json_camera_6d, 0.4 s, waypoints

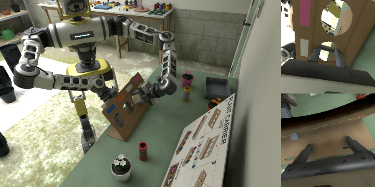R -77 112 908, 66 73 18, -44 57 -70, 110. L -25 25 923, -69 26 67, 56 78 28, 44. Base. Camera 664, -3 -79 -62
{"right": {"position": [-0.077, 0.112, 0.908], "rotation": [0.608, -0.382, -0.696, -0.441, 0.566, -0.696], "gripper": 0.110}, "left": {"position": [-0.025, 0.025, 0.923], "rotation": [0.449, -0.568, 0.690, 0.563, 0.780, 0.275], "gripper": 0.044}, "base": [0.000, 0.000, 0.000]}

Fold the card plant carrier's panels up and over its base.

{"right": {"position": [-0.078, 0.122, 0.915], "rotation": [0.621, -0.357, -0.698, -0.450, 0.566, -0.691], "gripper": 0.110}, "left": {"position": [-0.025, 0.026, 0.924], "rotation": [0.449, -0.568, 0.689, 0.559, 0.781, 0.279], "gripper": 0.052}, "base": [0.000, 0.000, 0.000]}
